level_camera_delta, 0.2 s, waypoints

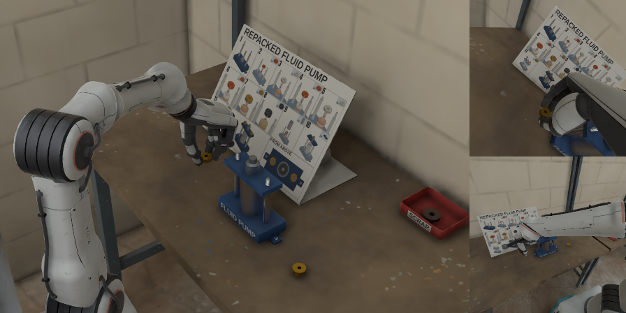R -69 1013 1350, 0 100 1, 72 -1 70, 20, tips 22 44 177, 34 86 178, 9 85 178, -14 58 85, -30 58 76. Base. Camera 1104, 0 60 80, 100 0 0

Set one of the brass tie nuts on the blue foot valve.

R513457487499503501485t501514497i499493498m499492497r500501497l500501498 B500500500
